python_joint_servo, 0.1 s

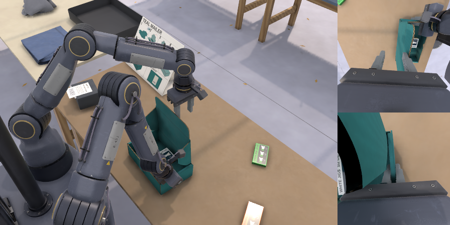R joints -43 64 -37 124 -9 -22 33, 445 -117 37, 47 1 -88, 1 -100 0, 9. L joints -32 49 -1 65 -18 75 -53, 534 -28 285, 3 0 -100, -100 -1 -3, 46. Torso joints 575. Base. Camera 30 -659 1098, 40 58 -71, 82 -57 0
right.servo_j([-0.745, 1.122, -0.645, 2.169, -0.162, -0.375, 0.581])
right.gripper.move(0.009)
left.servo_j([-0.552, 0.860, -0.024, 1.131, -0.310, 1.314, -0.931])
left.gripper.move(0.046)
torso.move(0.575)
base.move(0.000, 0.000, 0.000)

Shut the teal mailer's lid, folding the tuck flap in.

right.servo_j([-0.739, 1.135, -0.642, 2.162, -0.158, -0.378, 0.584])
right.gripper.move(0.006)
left.servo_j([-0.559, 0.824, -0.017, 1.235, -0.297, 1.274, -0.902])
